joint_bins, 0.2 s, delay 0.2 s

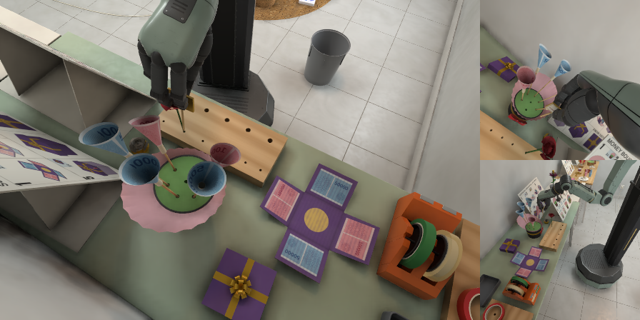R joints -14 12 109 -29 -83 24, 645 41 1008, 11 -18 -98, 93 -32 16, 1, tips 20 46 149, 31 66 150, 8 66 150, -13 50 70. Torso joints 749. Camera 944 165 1369, -46 -2 -89, -11 99 4

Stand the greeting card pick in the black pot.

127 130 112 125 144 137 0 128 128 128 128 128 128 128 128 128 128 128 128 128
